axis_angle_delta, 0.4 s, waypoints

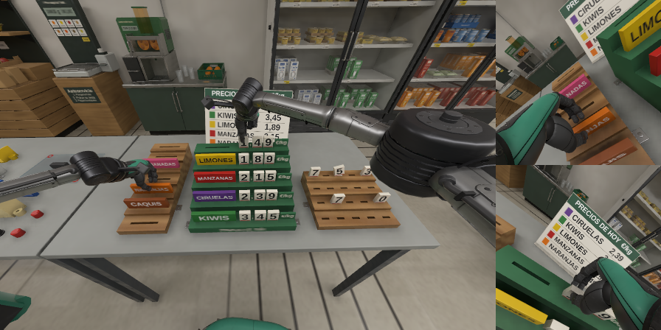R 637 87 209, 5 3 -100, 99 12 5, 7, tips 15 35 124, 23 57 126, 6 57 126, -10 43 56, -22 42 51. L 484 401 94, 8 0 -100, -99 -13 -8, 21, tips 14 -29 124, 24 -65 125, 7 -65 125, -10 -40 66, -21 -39 60. Base. Head 6 38. Camera 116 9 544, 74 8 -67, 11 -99 -1

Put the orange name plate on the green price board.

right position: 0.0 0.0 0.3; rotation: 0.65 0.75 -0.11 0.1; gripper: 0.7; thumb: 0.0 -0.1 0.0; index: 0.0 0.1 0.0; middle: 0.0 0.1 0.0; ring: 0.0 -0.1 0.0; little: 0.0 0.0 0.0
left position: -0.1 0.1 -0.4; rotation: 0.61 0.79 0.00 0.7; gripper: 1.1; thumb: 0.1 -0.5 0.0; index: 0.0 0.4 0.0; middle: 0.0 0.5 0.0; ring: 0.0 0.0 0.0; little: 0.0 0.0 0.0
base: 0.0 0.0 0.0
